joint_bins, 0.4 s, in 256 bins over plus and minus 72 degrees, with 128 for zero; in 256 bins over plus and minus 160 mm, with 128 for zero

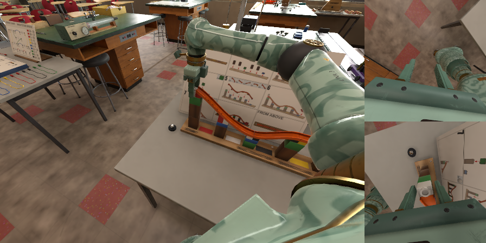R joints 103 48 -90 80 130 -115 35, 564 -328 995, -1 0 -100, 57 -82 0, 47. L joints 114 65 -87 110 150 -131 68, 440 331 1079, 0 0 -100, -43 -90 0, 50. Torso joints 292. Base. Head -29 46. Camera 155 -40 1328, 60 -34 -72, -49 -87 0

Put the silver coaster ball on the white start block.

132 127 127 127 133 123 131 110 128 128 128 128 128 128 128 117 128 128 128 128 128 128
